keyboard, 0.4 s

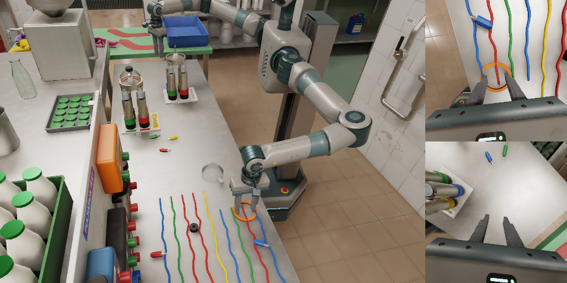R -302 710 1685, 0 100 0, -69 0 73, 41. L 153 873 664, 0 100 1, -97 0 -23, 50. Base. Camera 888, 2 64 77, 100 -4 0

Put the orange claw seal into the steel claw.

L> a6 r55 w13 z4
